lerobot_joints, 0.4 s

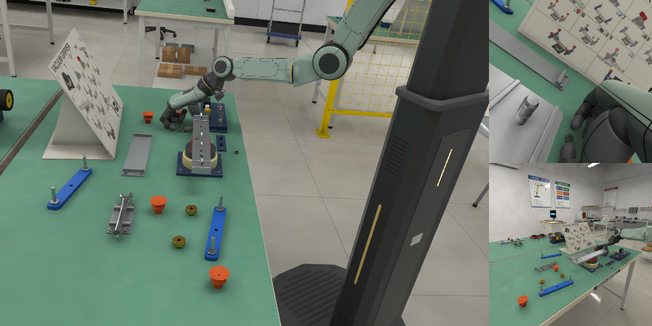R joints -33 14 66 23 -45 -36, 525 376 799, 2 5 -100, 53 85 5, 12, tips 22 34 129, 23 78 130, 8 52 89, -13 49 80. Torso joints 790. Base. Camera -645 1004 1432, 69 -54 -48, -56 -82 11
{"j1.pos": -32.7, "j2.pos": 14.2, "j3.pos": 65.5, "j4.pos": 23.0, "j5.pos": -45.1, "j6.pos": -36.4, "grip.pos": 10, "thumb_x.pos": 22.4, "thumb_y.pos": 34.5, "thumb_z.pos": 129.0, "index_x.pos": 23.4, "index_y.pos": 78.5, "index_z.pos": 130.3, "middle_x.pos": 7.9, "middle_y.pos": 52.4, "middle_z.pos": 89.4, "ring_x.pos": -13.4, "ring_y.pos": 48.6, "ring_z.pos": 79.8, "t1.pos": 790.2, "forward.pos": 0.0, "left.pos": 0.0, "turn_left.pos": 0.0}

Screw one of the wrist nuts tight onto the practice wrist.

{"j1.pos": -32.7, "j2.pos": 14.1, "j3.pos": 65.4, "j4.pos": 23.1, "j5.pos": -44.9, "j6.pos": -36.4, "grip.pos": 8, "thumb_x.pos": 22.3, "thumb_y.pos": 38.0, "thumb_z.pos": 128.0, "index_x.pos": 23.4, "index_y.pos": 75.5, "index_z.pos": 130.3, "middle_x.pos": 7.8, "middle_y.pos": 52.4, "middle_z.pos": 89.8, "ring_x.pos": -13.4, "ring_y.pos": 48.6, "ring_z.pos": 80.1, "t1.pos": 790.2, "forward.pos": 0.0, "left.pos": 0.0, "turn_left.pos": 0.0}
